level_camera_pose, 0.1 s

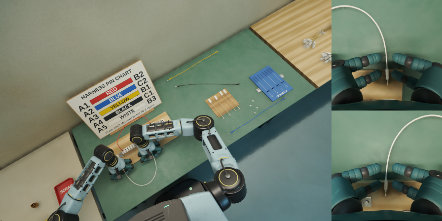R -193 1040 176, 18 93 -31, -87 0 -50, 16, tips 19 -16 109, 19 16 109, -19 17 109, -19 -17 109. L -342 1039 88, 18 93 -31, -86 0 -50, 17, tips 19 17 109, 19 -16 109, -19 -17 109, -19 16 109. Base. Camera 1056, -11 92 39, 99 12 0
R452760294518593469413500450016t500500500i500500500m500500500r500500500 L415760272518593469414500450017t500500500i500500500m500500500r500500500 B500500500

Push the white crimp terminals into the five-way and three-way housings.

R452761293511598481412501453016 L415761271511598481415499447016
